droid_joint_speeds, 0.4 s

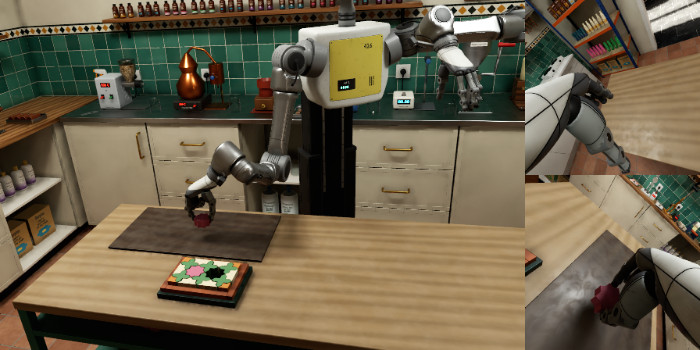R joints 4 12 41 106 -32 -107 69, 280 -658 925, 0 1 -100, -52 -85 0, 25, tips 14 21 134, 16 76 135, 7 47 69, -11 45 62. L joints 89 49 -67 131 64 -97 98, 566 46 1262, 0 0 -100, -100 0 0, 104, tips 9 10 133, 25 -112 135, 6 -113 135, -11 -113 131. Torso joints 856. Base. Camera 1588 -875 1631, -87 29 -40, 34 94 -7

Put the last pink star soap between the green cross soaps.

[0.40, 0.20, -0.25, -0.59, 0.01, 0.16, 0.11, 0.91, -0.002, 0.000, 0.000, 0.000, 0.000, 0.000, 0.000, 0.000, 0.000, 0.000, 0.002, -0.002, 0.00, 0.00, 0.00, 0.00, 0.00, 0.00, 0.00, 0.00, 0.000, 0.000, 0.000, 0.000, 0.000, 0.000, 0.000, 0.000, 0.000, 0.000, 0.000, 0.000, 0.001, 0.000, 0.000, 0.000]
